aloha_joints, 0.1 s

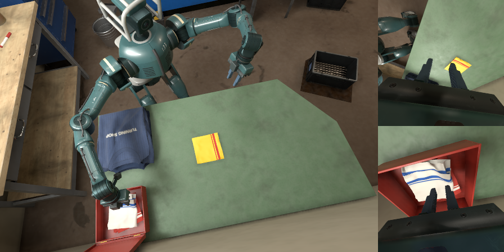R joints 108 54 -118 49 101 -75 21, 576 -555 894, 20 -12 -97, 48 88 0, 21. L joints 115 42 -90 80 120 -102 -55, 484 198 1064, -5 -27 -96, 99 -17 -1, 40. Torso joints 276. Base. Camera 824 -266 1843, -34 18 -92, 63 77 -8
[2.015, 0.733, -1.565, 1.394, 2.097, -1.777, -0.959, 0.36, 1.892, 0.942, -2.059, 0.850, 1.771, -1.310, 0.373, 0.19, 0.276, 0.000, 0.000, 0.000]

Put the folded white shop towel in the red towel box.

[2.015, 0.733, -1.565, 1.394, 2.097, -1.777, -0.959, 0.36, 1.891, 0.948, -2.060, 0.864, 1.768, -1.306, 0.381, 0.19, 0.276, 0.000, 0.000, 0.000]
